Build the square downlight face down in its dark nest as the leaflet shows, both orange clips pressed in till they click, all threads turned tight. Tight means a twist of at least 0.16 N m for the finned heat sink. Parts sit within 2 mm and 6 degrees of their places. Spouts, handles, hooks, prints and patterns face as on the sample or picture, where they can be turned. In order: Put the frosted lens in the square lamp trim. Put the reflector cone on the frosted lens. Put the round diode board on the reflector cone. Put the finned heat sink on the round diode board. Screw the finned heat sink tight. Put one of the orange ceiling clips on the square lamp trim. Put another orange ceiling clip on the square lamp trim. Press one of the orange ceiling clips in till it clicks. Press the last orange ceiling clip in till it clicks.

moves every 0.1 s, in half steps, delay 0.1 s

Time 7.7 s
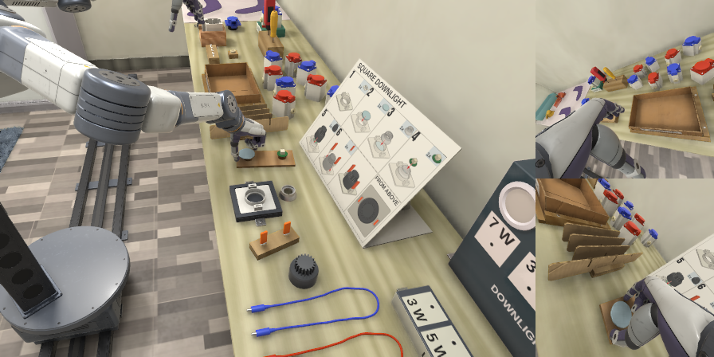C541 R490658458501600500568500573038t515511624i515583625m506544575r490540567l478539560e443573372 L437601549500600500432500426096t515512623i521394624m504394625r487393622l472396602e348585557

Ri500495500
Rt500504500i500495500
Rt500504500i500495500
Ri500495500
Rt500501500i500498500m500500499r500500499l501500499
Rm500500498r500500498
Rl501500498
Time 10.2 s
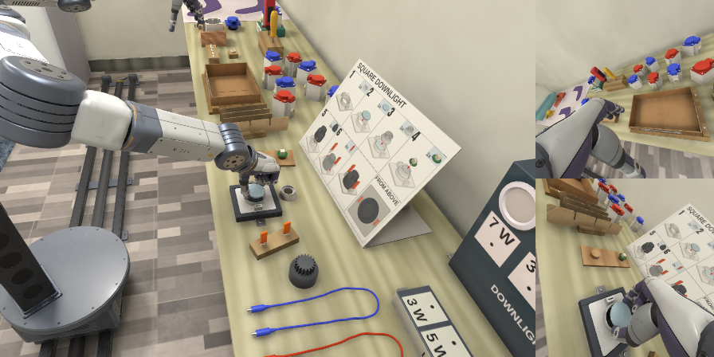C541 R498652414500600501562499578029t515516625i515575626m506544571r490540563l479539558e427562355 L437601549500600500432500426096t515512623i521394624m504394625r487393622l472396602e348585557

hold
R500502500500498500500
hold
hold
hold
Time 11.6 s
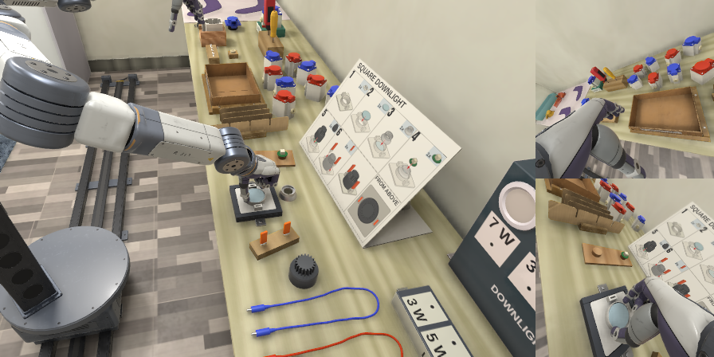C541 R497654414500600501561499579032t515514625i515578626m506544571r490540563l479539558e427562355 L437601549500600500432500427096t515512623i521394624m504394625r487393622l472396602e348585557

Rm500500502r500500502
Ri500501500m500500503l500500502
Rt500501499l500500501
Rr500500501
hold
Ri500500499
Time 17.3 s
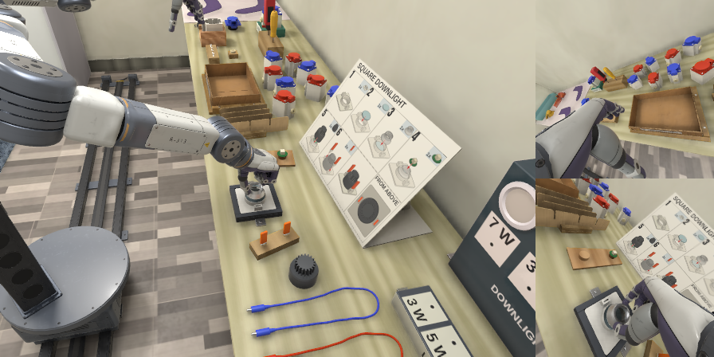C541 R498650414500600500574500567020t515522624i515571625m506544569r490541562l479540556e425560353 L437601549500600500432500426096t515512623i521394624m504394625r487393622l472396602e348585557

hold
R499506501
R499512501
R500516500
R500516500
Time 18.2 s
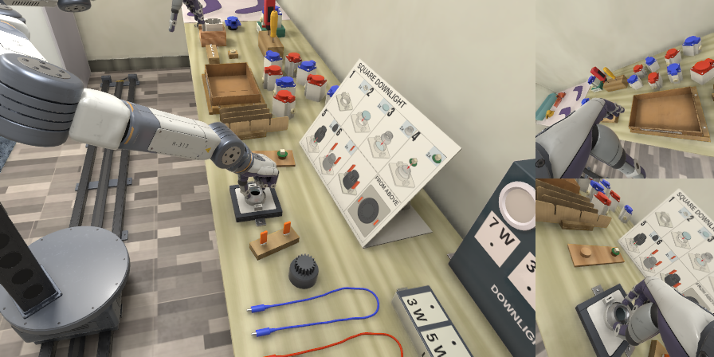C541 R498654414500600500574500567020t515522624i515571626m506544569r490541562l479540556e427561355 L437601549500600500432500426096t515512623i521394624m504394625r487393622l472396602e348585557

R499500499t500497500i500503500
Rt500495500i500505500
Rt500496500
Rt500498500m500500502r500500502l500500502
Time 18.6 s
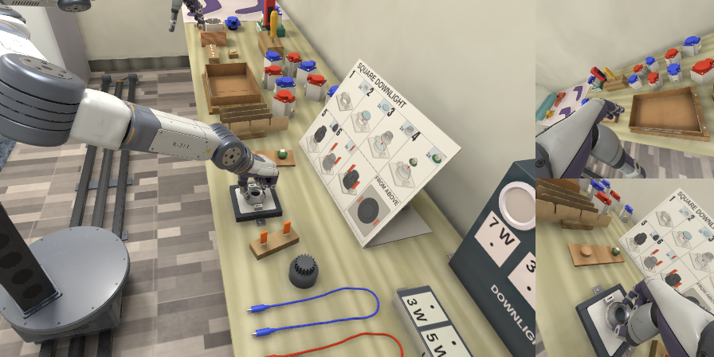C541 R498654414500600500574500567026t515518624i515575626m506544569r490541562l479540556e426561355 L437601549500600500432500426096t515512623i521394624m504394625r487393622l472396602e348585557

Rm500500503
Rm500500504r500500502
Rr500500502l500500502
Rm500500502r500500502
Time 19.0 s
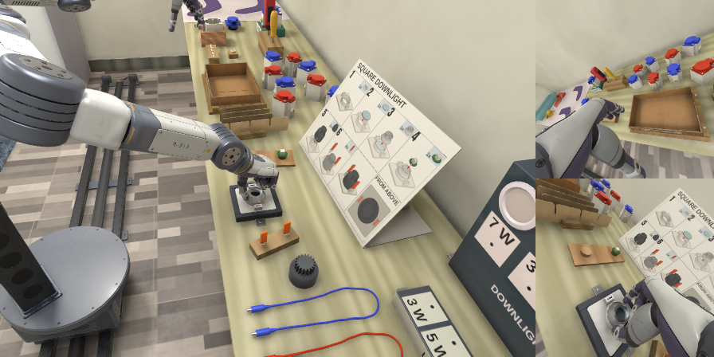C541 R498654414500600500574500567028t515517624i515576626m506543573r490541564l478540558e426561355 L437601549500600500432500426096t515512623i521394624m504394625r487393622l472396602e348585557

hold
Rl501499501
hold
R501490501
R501472504
R507462521500508500500
R519466551500520500500
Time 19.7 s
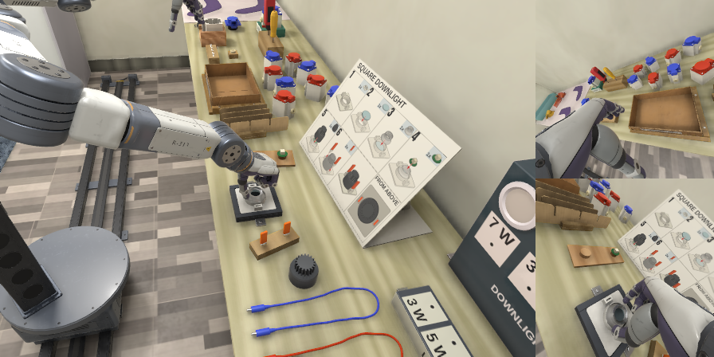C541 R498652414500600500574500567028t515517624i515576626m506543574r490541566l479539560e426560354 L437601549500600500432500426096t515512623i521394624m504394625r487393622l472396602e348585557

R529478577500530500500t500509500i500490500
R540488597500534500500t501503500i501496500
R547494607499538499500t500501500i500497500
R548500614499540499500t500504500i500494500
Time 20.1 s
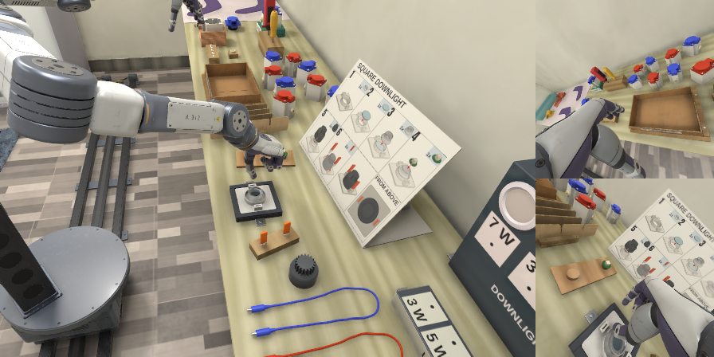C541 R503647427500600500584500554020t515522624i515571626m506543574r490541566l479539560e432563359 L437601549500600500432500426096t515512623i521394624m504394625r487393622l472396602e348585557

R546504611500540500500t500504500
R542512604501540499500t500505500
R536516590501538499500i500497499
R528520570499538499500t500509498i501491497m500500499r500500499l500500499
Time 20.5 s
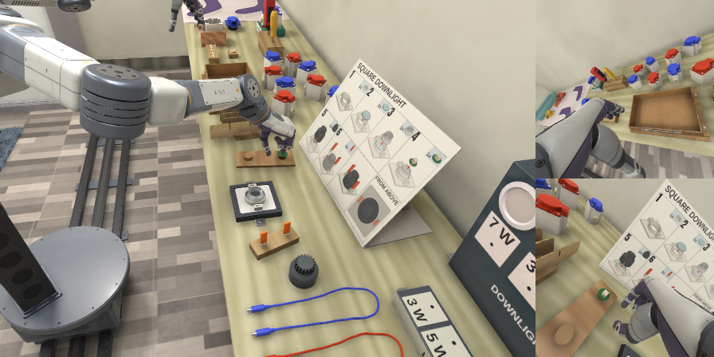C541 R512647449500600500596500529014t515525625i515565626m506543574r490541566l479539560e445572376 L437601549500600500432500426096t515512623i521394624m504394625r487393622l472396602e348585557

R519518546499534499500t500503500i500500499m500500501r500500501l500501500
R508512520500522500500l500501500
R501504504m500500501r500500501l500500501
Ri500502501
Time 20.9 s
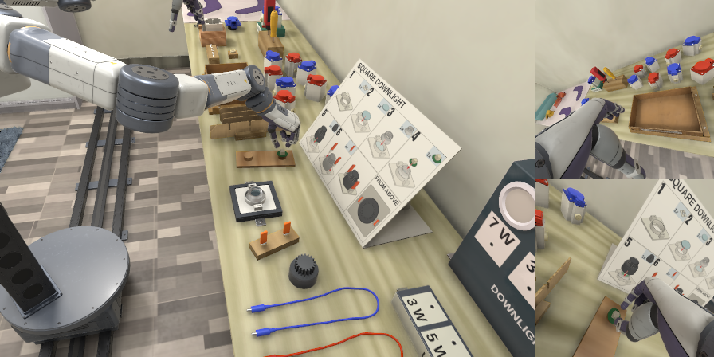C541 R516651460500600500600500507009t515530624i515563624m506543575r490541566l479540559e451578389 L437601549500600500432500426096t515512623i521394624m504394625r487393622l472396602e348585557

R500500500
hold
R501508501
R501516499500498500500
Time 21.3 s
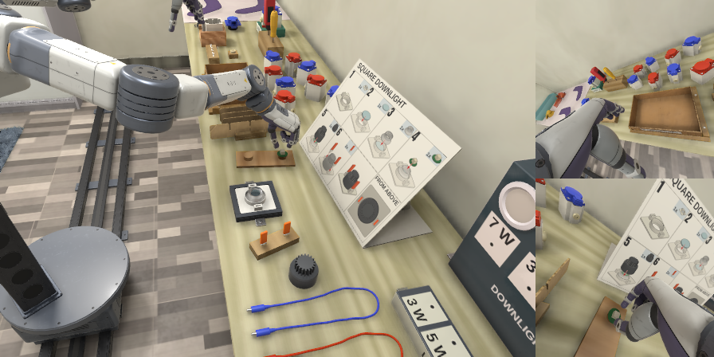C541 R516651459500600500600500507010t515529625i516565625m506543575r490541566l479539560e451578389 L437601549500600500432500427096t515512623i521394624m504394625r487393622l472396602e348585557

R501520499
R501520499500498500500
R500514500
hold
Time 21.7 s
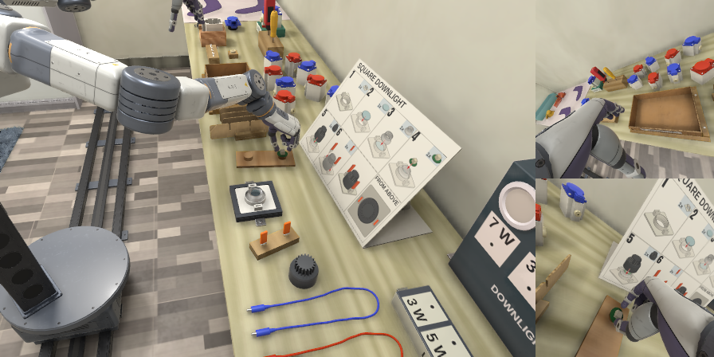C541 R516655459500600500600500508010t515529625i516565625m506543575r490541566l479539560e451579389 L437601549500600500432500426096t515512623i521394624m504394625r487393622l472396602e348585557

hold
Rt500503500i500498500
Rt500506500i500495500
hold
Rt500505500i500495500
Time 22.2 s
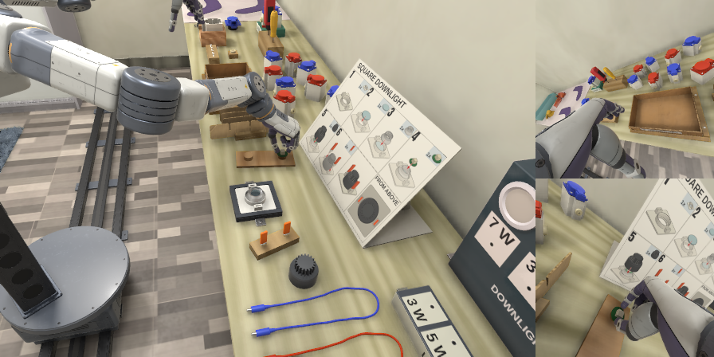C541 R516655459500600500600500508007t515531625i516563626m506543575r490541566l479539560e451579389 L437601549500600500432500426096t515512623i521394624m504394625r487393622l472396602e348585557

Rt500505500i501495500
Rt500501499i500498499
Rt500503499i500497499m500500498r500500498l500500498
Rm500500497r500500497
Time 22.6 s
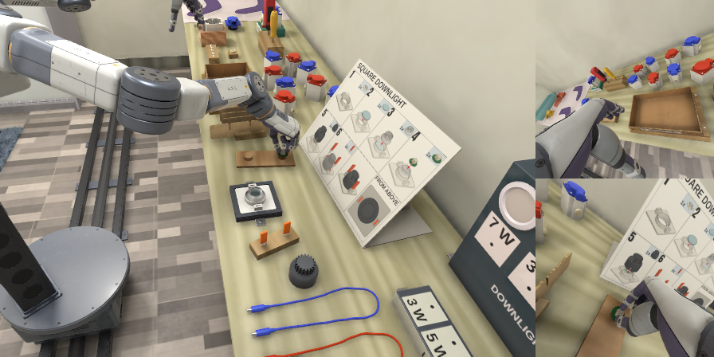C541 R516655459500600500600500508002t515535625i516560626m506543575r490541566l479539560e451579389 L437601549500600500432500426096t515512623i521394624m504394625r487393622l472396602e348585557

Rt500505499i500497499m500500497l500500497
Rm500500497r500500498
hold
hold
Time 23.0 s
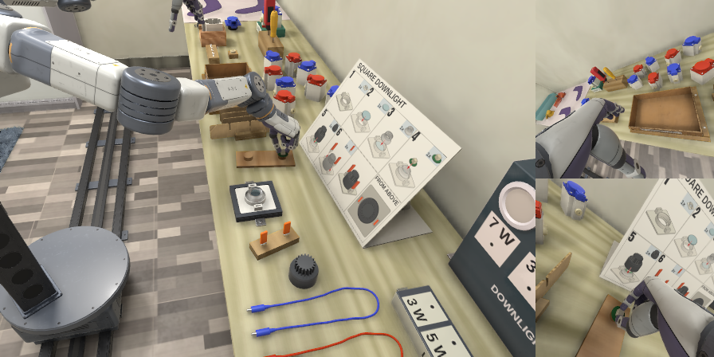C541 R516655459500600500600500508002t515535625i516560625m507544572r490540563l478539557e451579389 L437601549500600500432500426096t515512623i521394624m504394625r487393622l472396602e348585557

R495486491
R489472477
R480462450500496500500
R471466426500494500500
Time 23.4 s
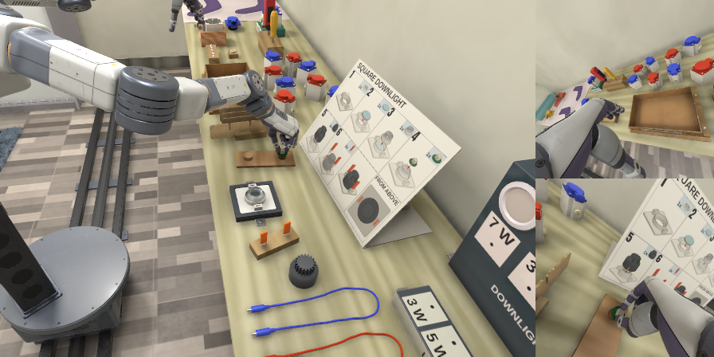C541 R515652457500600500600500508002t515535625i516560625m507544570r490540563l478539557e450578387 L437601549500600500432500427096t515512623i521394624m504394625r487393622l472396602e348585557

R462472406500492500500
R458480399500492500500
R456486393500492500500
R457494392500492500500
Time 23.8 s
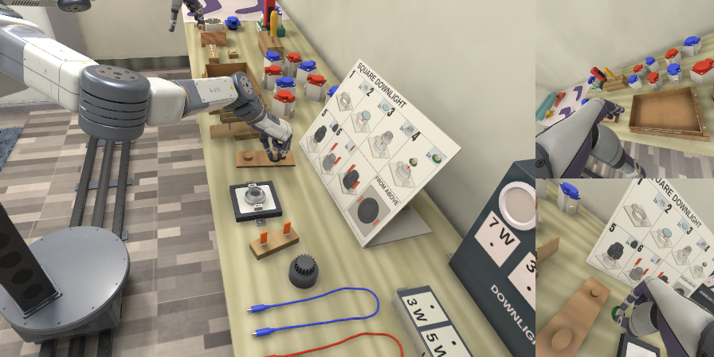C541 R509647441501600500599499513002t515535625i516560625m507544570r490540563l478539557e442570371 L437601548500600500432500427096t515512623i521394624m504394625r487393622l472396602e348585557

R458500399500490500500e438460432
R462506409501490501500e439470442
R472512430501492501500e454480461
R481516451499494501500e474484478
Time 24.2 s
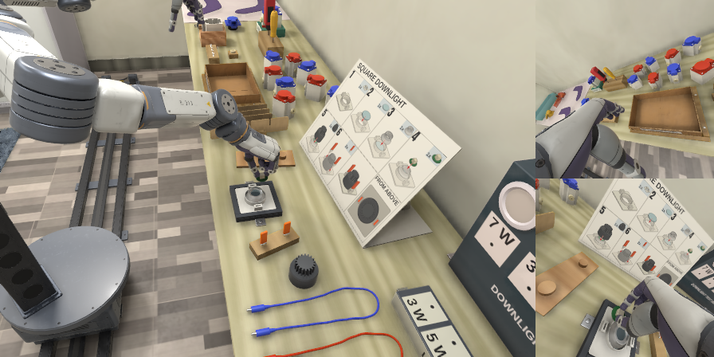C541 R500646420501600500598499519002t515535625i516560625m507544570r490540563l478539557e429562357 L437601549500600500432500427096t515512623i521394624m504394625r487393622l472396602e348585557

R489514474499494501500e489492491
Re496492498
hold
hold
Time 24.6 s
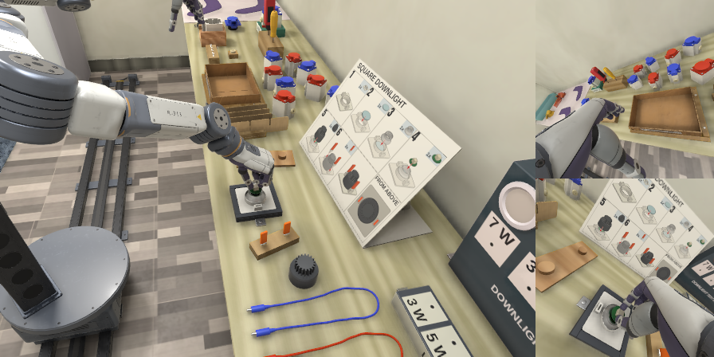C541 R498648413500600500597500523002t515535625i516560625m507544570r490540563l478539557e425559354 L437601549500600500432500426096t515512623i521394624m504394625r487393622l472396602e347585557

hold
R500504500500502500500
R499508499
R500510500
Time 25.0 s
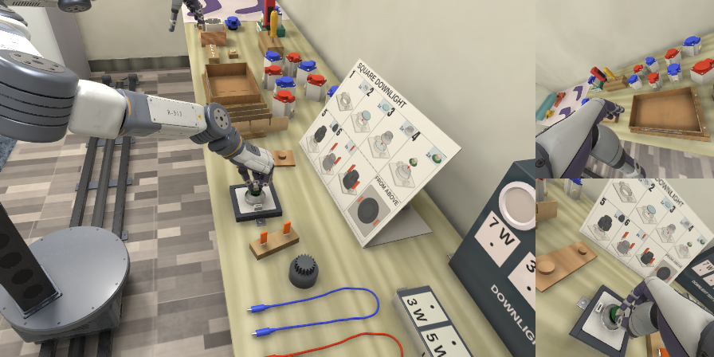C541 R498649414500600500597500522002t515535625i516560625m507544570r490540563l478539557e426559354 L437601549500600500432500426096t515512623i521394624m504394625r487393622l472396602e348585557

R500510500t501503499
Rt500501500i500499500
Rt500499500i500501500
Rt500497500i500503500
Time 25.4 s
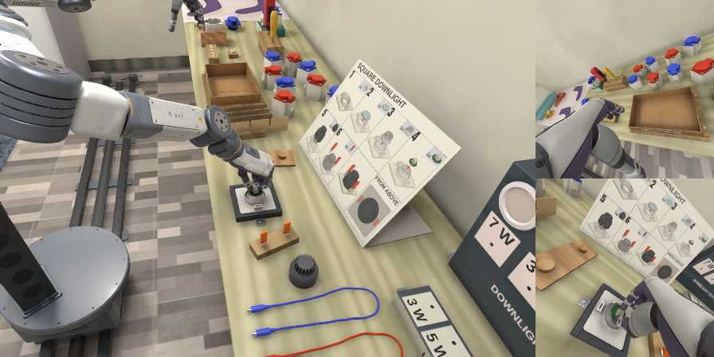C541 R498650413500600500598500522002t515535625i516560625m507544570r490540563l478539557e426560355 L437601549500600500432500427096t515512623i521394624m504394625r487393622l472396602e348585557

Rt500496500i500504500
Rt500497500
Rt500498500i499501500m500500502r500500501l500500501
Rr500500502l500500502
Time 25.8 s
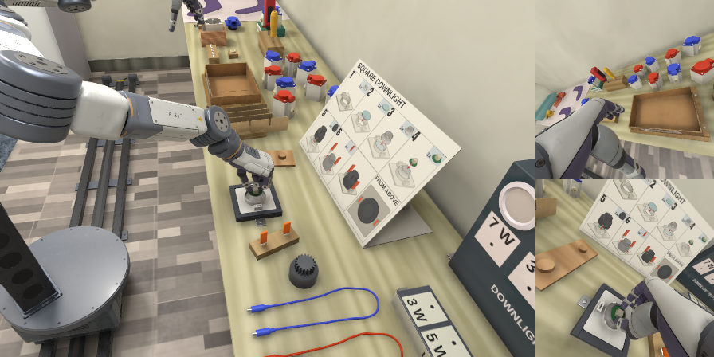C541 R498650413500600500598500522008t515531625i516564626m507544570r490540563l478539557e426560355 L437601549500600500432500427096t515512623i521394624m504394625r487393622l472396602e348585557

Rm500500502
Rm500500502r500500502
Rl501500501
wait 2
R502482496t500489500i500511500
R507466487t500483500i500517500
R519456459500496500500
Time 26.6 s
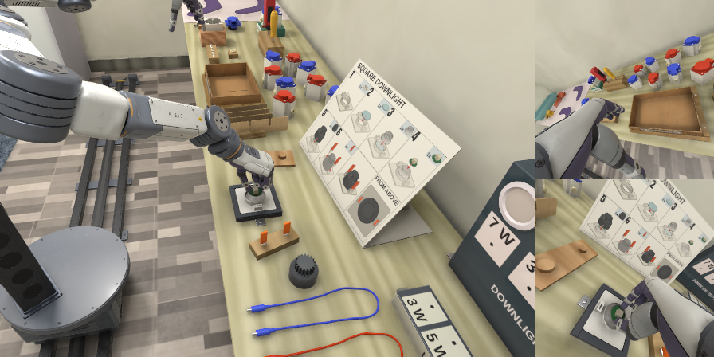C541 R498648413500600500598500522016t515525625i515569626m507544574r490540566l479539559e425559354 L437601549500600500432500426096t515512623i521394624m504394625r487393622l472396602e348585557

R534462431500490500500
R546470409500488500500e479482487
R552478398500488500500
R555486392500488500500
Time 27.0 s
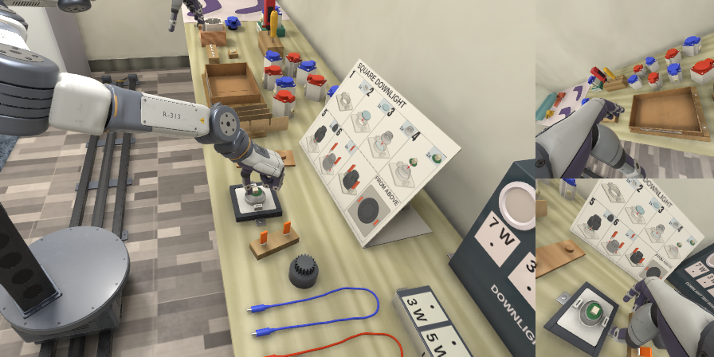C541 R504642402500600500596500527033t515514625i515580626m507544574r490540566l479539559e421555351 L437601549500600500432500426096t515512623i521394624m504394625r487393622l472396602e348585557

R556492391499488499500
R556500394499488499500
R555506395500488500500
R550516402500486500500
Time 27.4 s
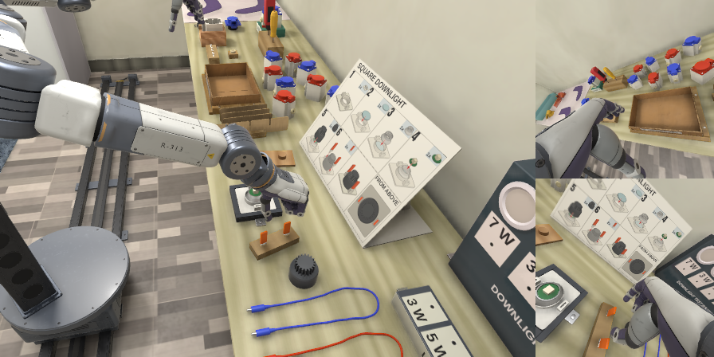C541 R515640380500600500594500534033t515514625i515580626m507544574r490540566l479539559e421557351 L437601549500600500432500426096t515512623i521394624m504394625r487393622l472396602e348585557

R544524413500486500500
R534528434499486499500
R524524455499488499500
R512516478
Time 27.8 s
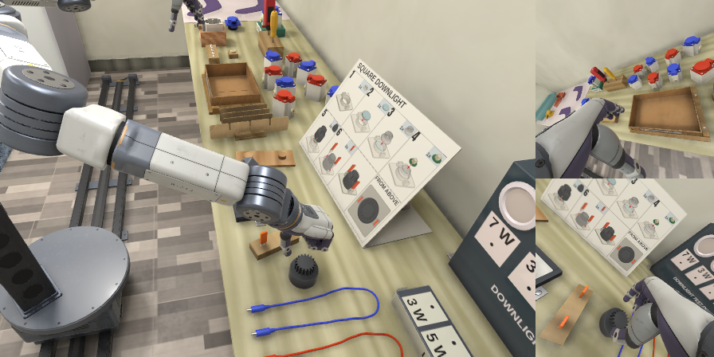C541 R524644363500600501590500543033t515514625i515580626m507544574r490540566l479539559e428565356 L437601549500600500432500426096t515512623i521394624m504394625r487393622l472396602e348585557

hold
hold
R500500500
hold
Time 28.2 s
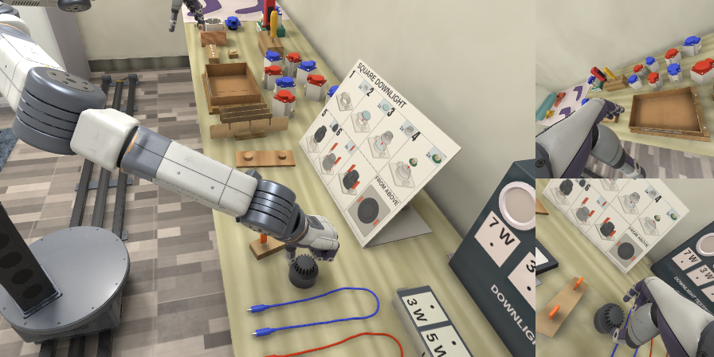C541 R525646360500600500589500545033t515514625i515580626m507544574r490540566l479539559e431567358 L437601549500600500432500426096t515512623i521394624m504394625r487393622l472396602e348585557

hold
R500514500
R500526500
R501532501
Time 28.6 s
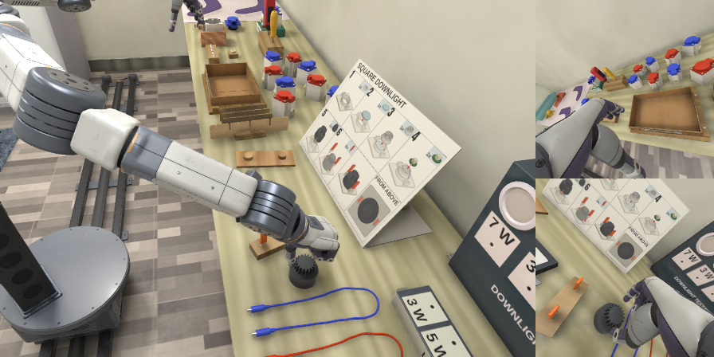C541 R525647360500600500589500545033t515514625i515580626m507544574r490540566l479539559e431567358 L437601549500600500432500427096t515512623i521394624m504394625r487393622l472396602e348585557

R500528500
R500518500
hold
hold
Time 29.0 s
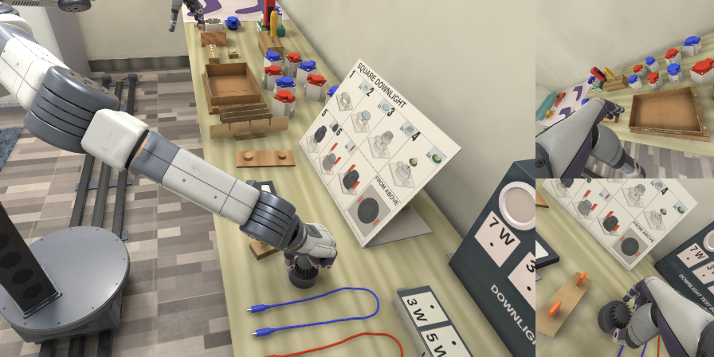C541 R525652360500600500589500545033t515514625i515580626m507544574r490540566l479539559e434568361 L437601549500600500432500426096t515512623i521394624m504394625r487393622l472396602e348585557

Rt500506500i500495500
hold
Ri500495500
Rt500504500i500494500
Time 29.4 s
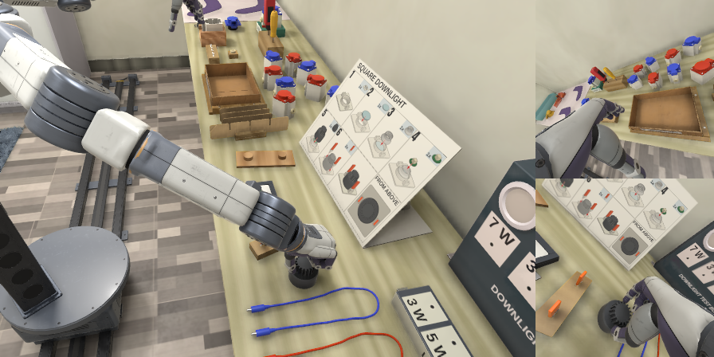C541 R525652360500600500589500545028t515517625i515577626m507544574r490540566l479539559e434568361 L437601549500600500432500427096t515512623i521394624m504394625r487393622l472396602e348585557

Rt500504500i500494500
Rt500504500i500494500
Rt500504499i500495499
Rt501513497i501488497m500500498r500500498l500500498
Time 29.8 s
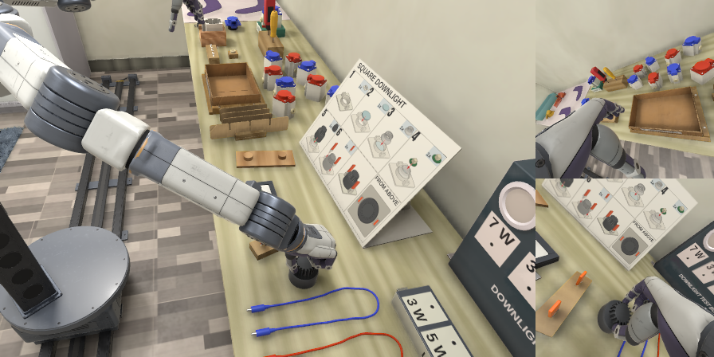C541 R525652360500600500589500545023t515520625i515572626m507544574r490540566l479539559e434568361 L437601549500600500432500426096t515512623i521394624m504394625r487393622l472396602e348585557

Rt502521495i503480495m500500497r500500497
Rt502522494i503479494m500500497l501500497
Rt502523494i503478494m500500497r500500497
Rm500500497r500500497l501501497
Rm500500497
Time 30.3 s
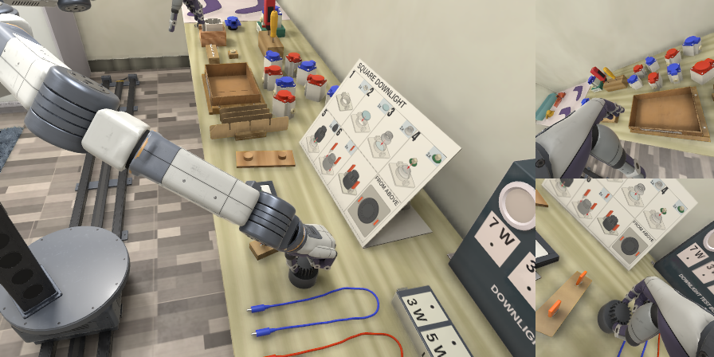C541 R525652360500600500589500545021t515522624i515571625m507544570r491540562l480539556e434568361 L437601549500600500432500426096t515512623i521394624m504394625r487393622l472396602e348585557

Rm500500497r499500497l500500498
Rm500500497l500500498
Rm500500497r500501497l500500498
R500492503
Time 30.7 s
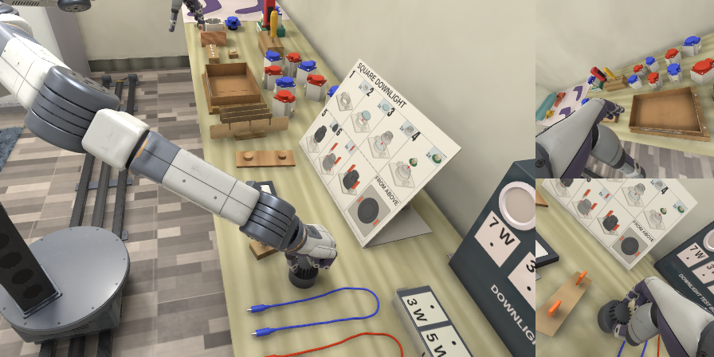C541 R525652360500600500589500545021t515522624i515571625m507544566r490540559l479540553e434568361 L437601549500600500432500426096t515512623i521394624m504394625r487393622l472396602e348585557

R497476506m500501498r500501498l500501499
R493454513500492500500
R487436524500480500500
R479426539500470500500m500501499r499501499l500501499
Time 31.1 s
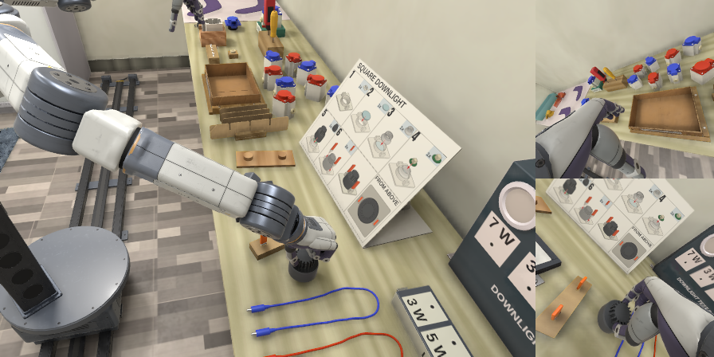C541 R524646362500600500588500548021t515522624i515571625m507545564r490541557l479541552e431567358 L437601549500600500432500427096t515512623i521394624m504394625r487393622l472396602e348585557

R472424557500466500500e462492469
R464432573500464500500
R459444584501464501500
R454460591501464501500
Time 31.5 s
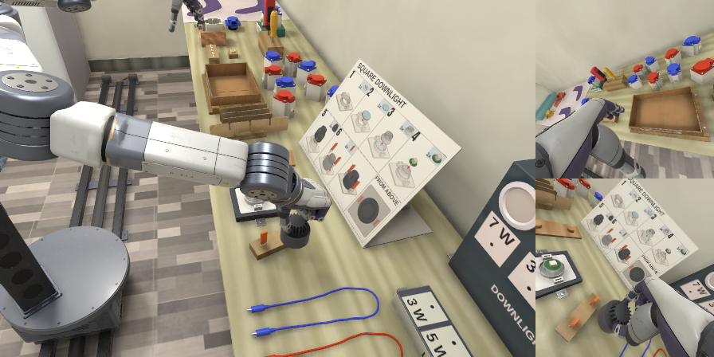C541 R519632374501600499574500567022t515522624i515571625m507546563r490542556l478542551e424565353 L437601549500600500432500426096t515512623i521394624m504394625r487393622l472396602e348585557

R453476595501466501500
R450490598501466501500
R450500598501466501500
R453514595500466500500
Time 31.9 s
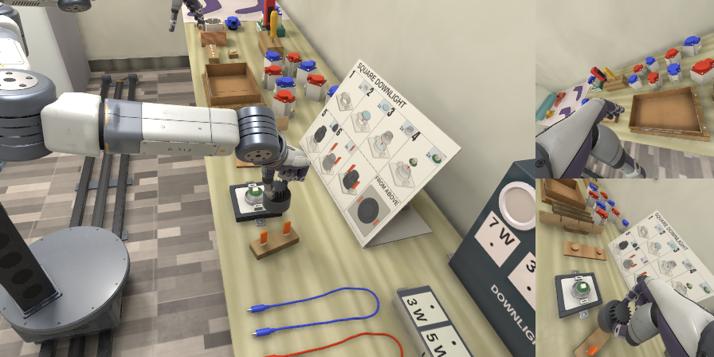C541 R509628392500600500556500583022t515522624i515571625m507546563r490542556l478542551e421564350 L437601549500600500432500426096t515512623i521394624m504394625r487393622l472396602e348585556

R454526594500464500500
R460542583501464501500
R467554564501466501500
R478558543501466501500
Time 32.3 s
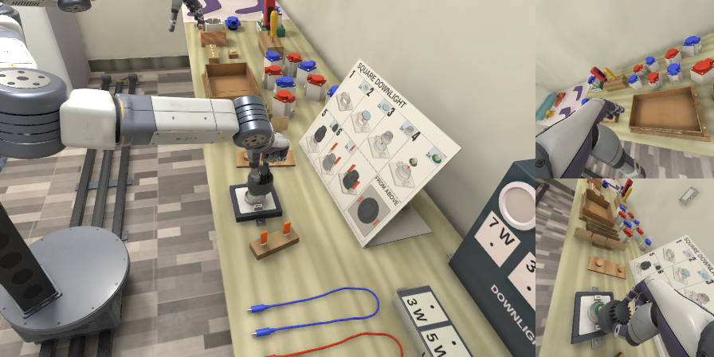C541 R500634410500600500534500594022t515522624i515571625m507546563r490542556l478542551e423564352 L437601549500600500432500426096t515512623i521394624m504394625r487393622l472396602e348585556

R491552520501466499500
R498534504501474499500
R500516500500486500500
hold
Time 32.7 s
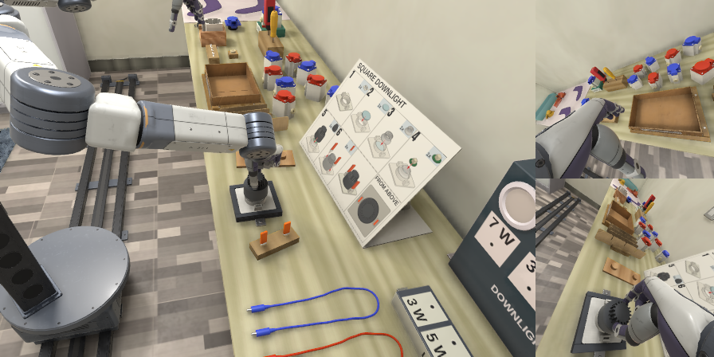C541 R498643414501600500515500599022t515522624i515571625m507546563r490542556l478542551e429566357 L437601549500600500432500427096t515512623i521394624m504394625r487393622l472396602e348585557

hold
hold
R500504497
R500510497
R501514499
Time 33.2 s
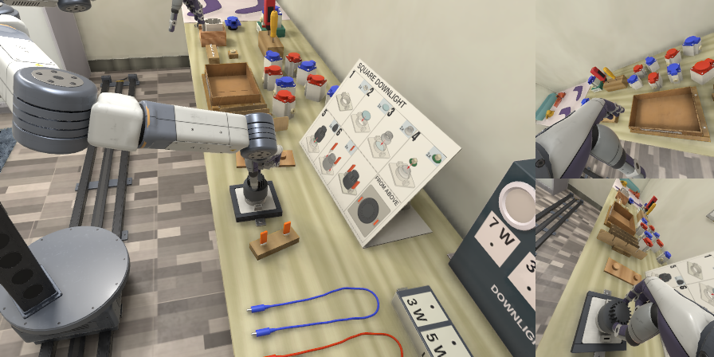C541 R498643414500600500514500599022t515522624i515571625m507546563r490542556l478542551e430566357 L437601549500600500432500426096t515512623i521394624m504394625r487393622l472396602e348585557

R500514500
R500514500
R500510500
R500506500
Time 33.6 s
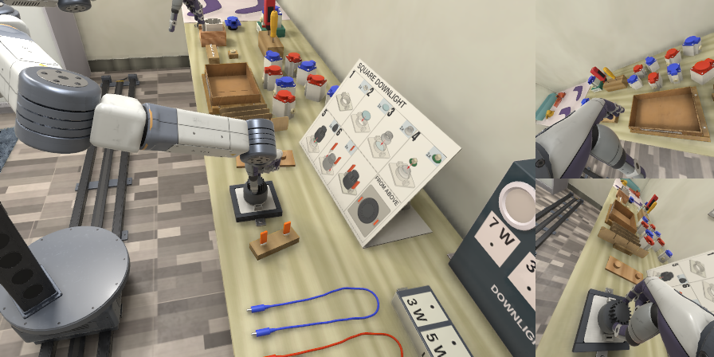C541 R498646414500600500514500599022t515522624i515571625m507546563r490542556l478542551e431566358 L437601549500600500432500426096t515512623i521394624m504394625r487393622l472396602e348585557

hold
hold
R500502500500516500500
R499502499500532500500
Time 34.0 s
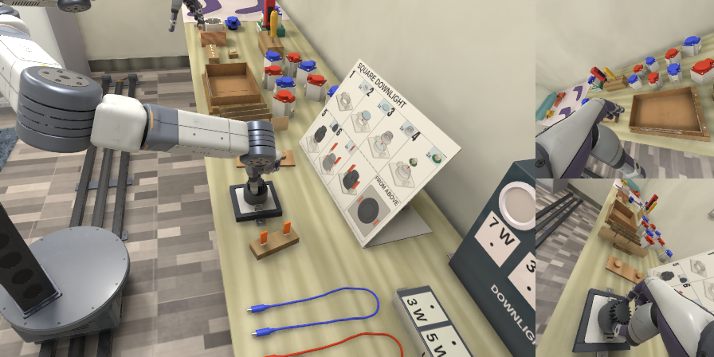C541 R498647414500600500514500599022t515522624i515571625m507546563r490542556l478542551e431566358 L437601549500600500432500426096t515512623i521394624m504394625r487393622l472396602e348585557

R499502499500552500500
R499504499500566500500
R500504497500572500500
R499502499500564500500
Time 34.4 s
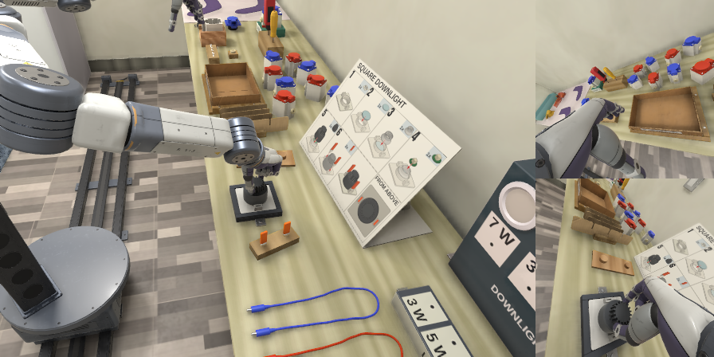C541 R498647414500600500549500587022t514522624i515571625m507546563r490542556l478542551e426564354 L437601549500600500432500426096t515512623i521394624m504394625r487393622l472396602e348585557

R500502500500554500500e499466501
R500502500500548500500
R500502500500546500500
R499502501500544500500
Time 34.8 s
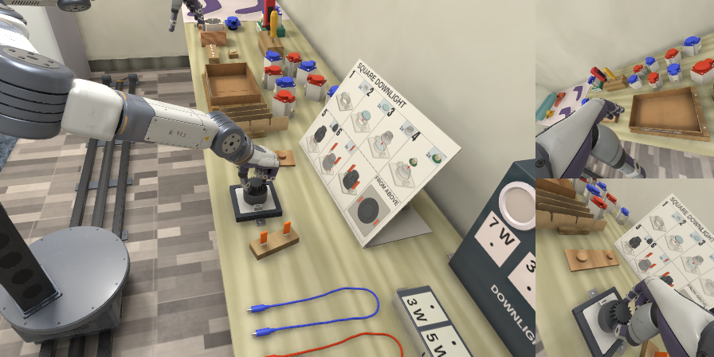C541 R498647413500600500578500563022t514522624i515571625m507546563r490542556l478542551e425558353 L437601549500600500432500427096t515512623i521394624m504394625r487393622l472396602e348585557

R500504500500550500500
R500504500500556500500
R500502500500562500500
R500502500500568500500
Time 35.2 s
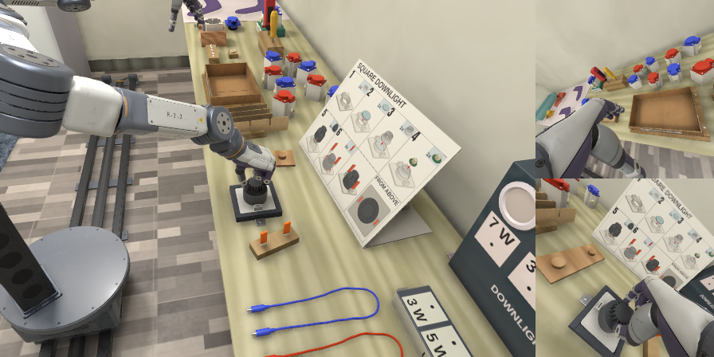C541 R498647413500600500595500532022t514522624i515571625m507546563r490542556l478542551e425557354 L437601549500600500432500426096t515512623i521394624m504394625r487393622l472396602e348585557

R503502500500584500500
R503502500500602500500
R501502499499614501500
R501502499499618501500
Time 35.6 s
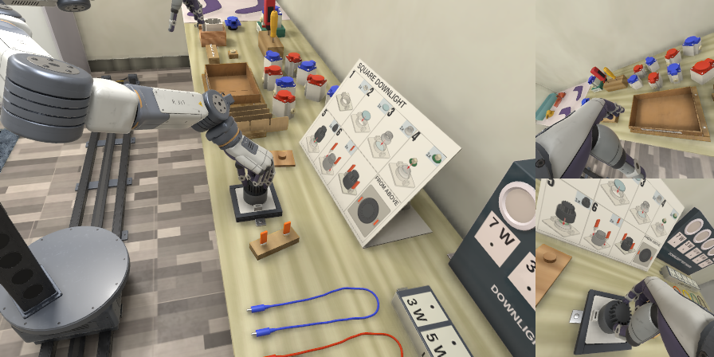C541 R498647413501600500596499473022t514521624i515571625m507546563r490542556l478542551e429561357 L437601549500600500432500426096t515512623i521394624m504394625r487393622l472396602e348585557

R503502500499616501500
R501502499499616501500
R500504500499616501500t505523495r500501500
R500504500499610501500t504516497i502485496
